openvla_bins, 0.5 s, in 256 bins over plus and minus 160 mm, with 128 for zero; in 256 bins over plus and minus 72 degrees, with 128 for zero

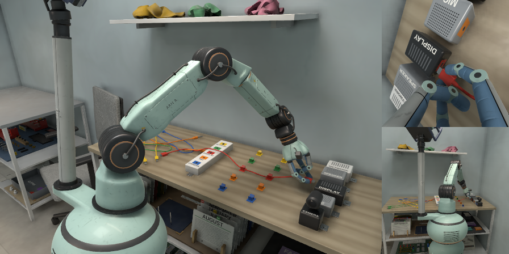R 434 191 1011, 44 90 -1, -65 33 68, 24, tips 0 28 102, 16 -1 144, -15 -1 144. Base. Camera 622, -3 -93 -37

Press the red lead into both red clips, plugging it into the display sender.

154 126 106 130 128 131 15 128 128 128 128 128 128 128 128 128 128 128 128
